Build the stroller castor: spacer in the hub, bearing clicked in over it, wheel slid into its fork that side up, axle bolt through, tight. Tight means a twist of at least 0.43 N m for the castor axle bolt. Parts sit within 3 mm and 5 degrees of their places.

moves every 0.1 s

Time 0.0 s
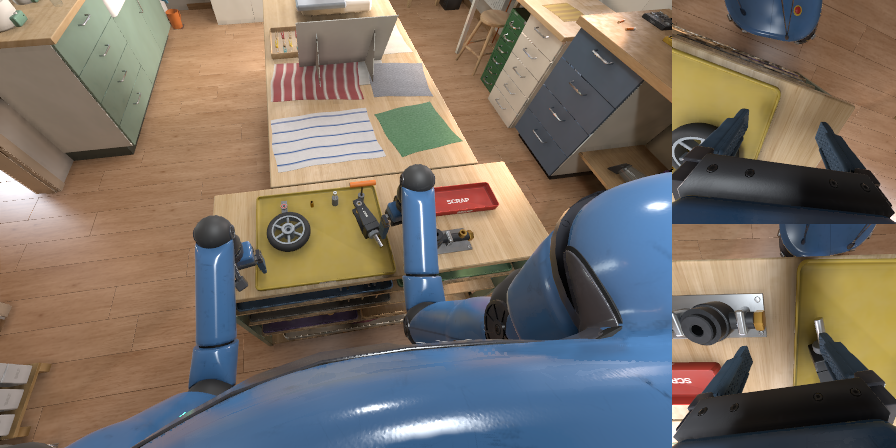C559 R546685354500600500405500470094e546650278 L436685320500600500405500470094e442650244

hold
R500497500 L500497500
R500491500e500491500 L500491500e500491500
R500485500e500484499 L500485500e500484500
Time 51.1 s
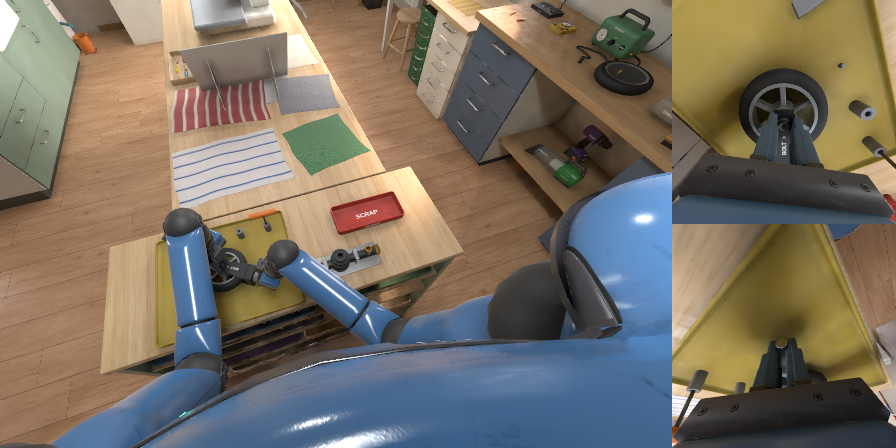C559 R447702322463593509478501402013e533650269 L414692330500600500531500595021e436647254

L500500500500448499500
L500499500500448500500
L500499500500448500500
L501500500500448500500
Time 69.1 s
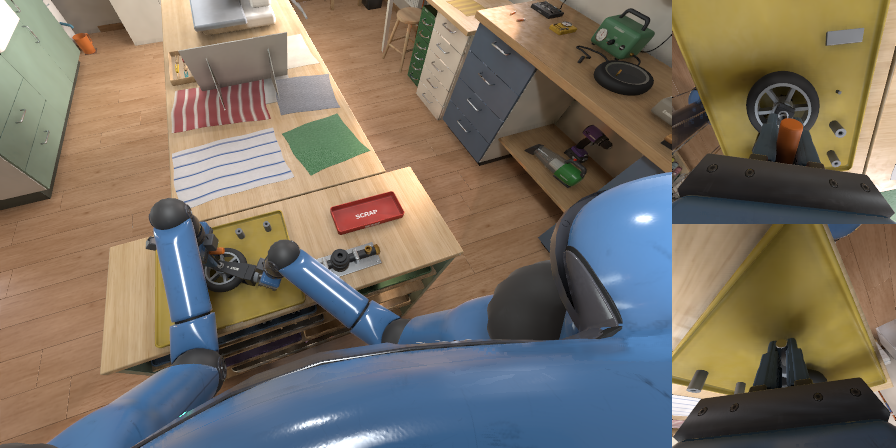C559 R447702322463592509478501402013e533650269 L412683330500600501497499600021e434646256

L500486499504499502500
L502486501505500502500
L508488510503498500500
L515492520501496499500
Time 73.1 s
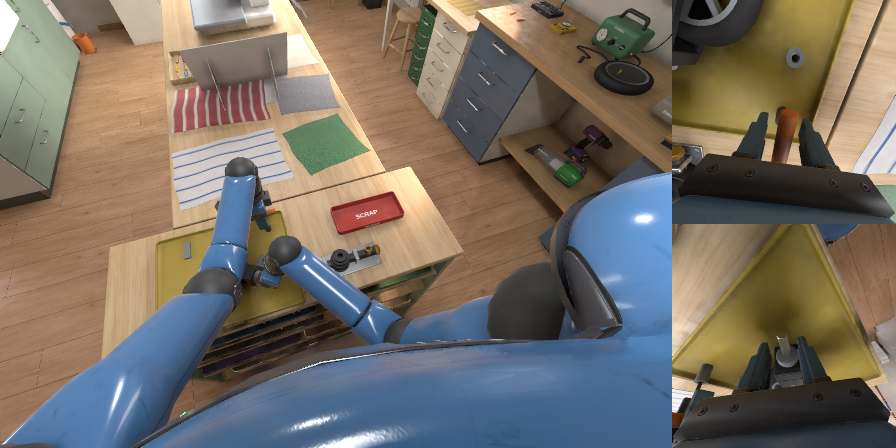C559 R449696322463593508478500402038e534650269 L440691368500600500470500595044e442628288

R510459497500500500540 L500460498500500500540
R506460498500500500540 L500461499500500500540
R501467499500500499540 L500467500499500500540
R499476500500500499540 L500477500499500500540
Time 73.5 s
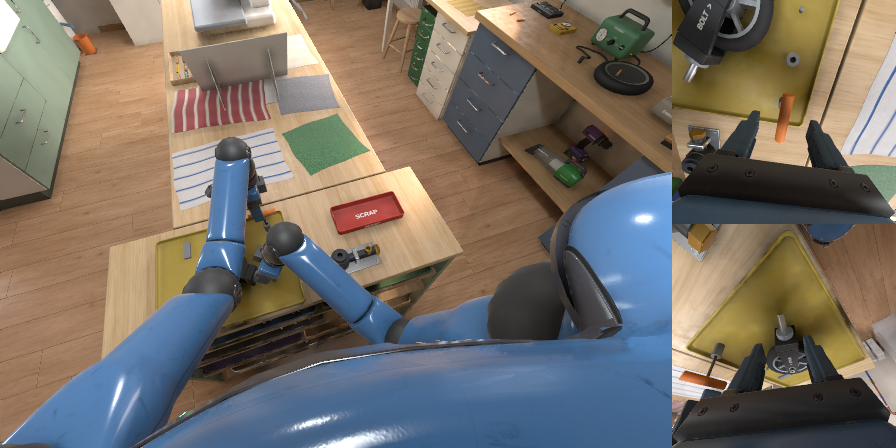C559 R451680321463593509478501402061e533650270 L440675368500600500470500595073e441628289

R499485501500500500540 L500486500500500500529
R500493501 L500493500
hold
hold
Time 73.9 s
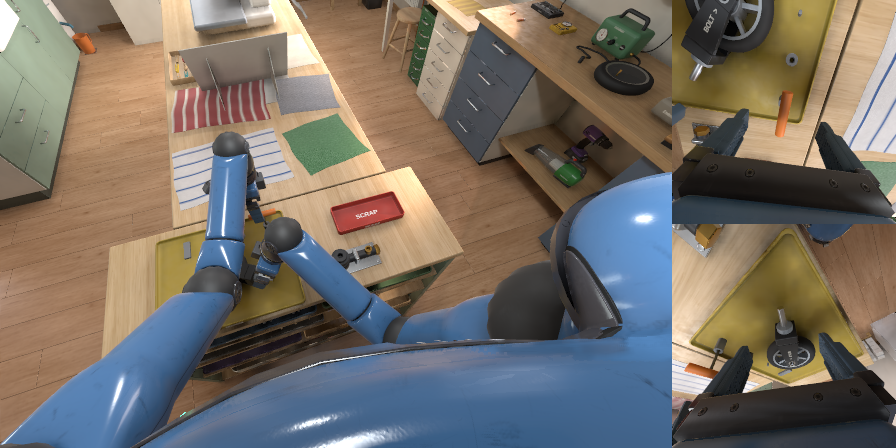C559 R451677321463593509478500403094e532650270 L440673368500600500470500595094e442627289

hold
hold
hold
hold
hold
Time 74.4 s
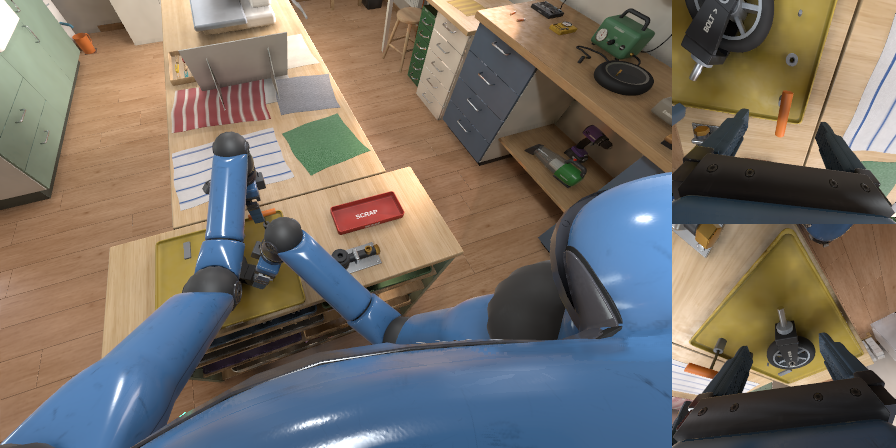C559 R451677321463593509478500403094e532650270 L440673368500600500470500595094e442627289

R500499499
hold
hold
hold
hold
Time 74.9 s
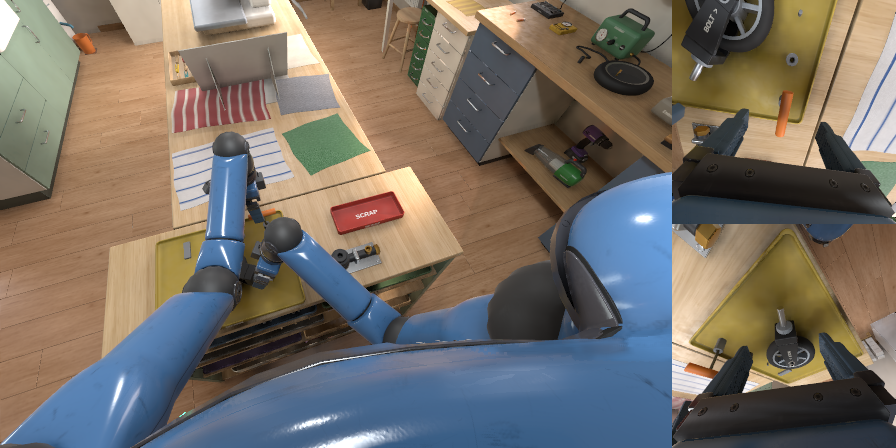C559 R451677321463593509478500403094e532650270 L440673368500600500470500595094e442627289

hold
hold
hold
hold
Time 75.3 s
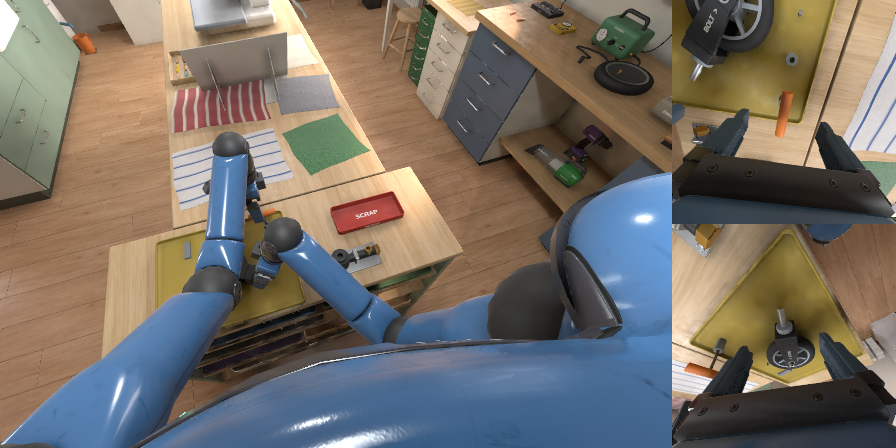C559 R451677321463593509478500403094e532650270 L440673368500600500470500595094e442627289

done
